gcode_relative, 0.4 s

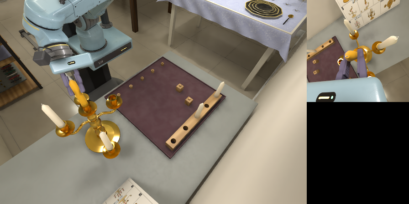R 583 -332 320, 67 -26 -70, -37 -93 -1, 17. Camera 941 -390 684, -39 42 -82, 72 70 2

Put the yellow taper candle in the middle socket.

G91 G1 X-0.2 Y0.3 Z-0.5 A-0.4 B-0.1 C0.0 S31.2
